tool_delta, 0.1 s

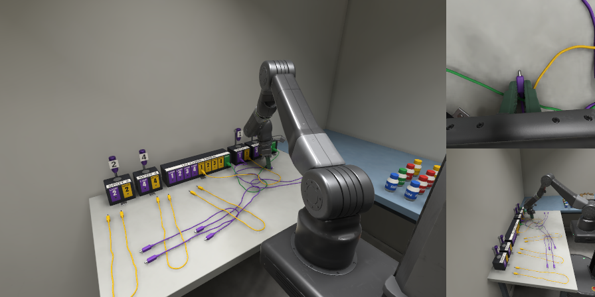R 236 566 1044, 19 98 -4, -19 0 -98, 11. Base. Camera 585, -1 40 91, 100 2 0

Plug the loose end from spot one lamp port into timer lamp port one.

R499502489500500500489 B500500500
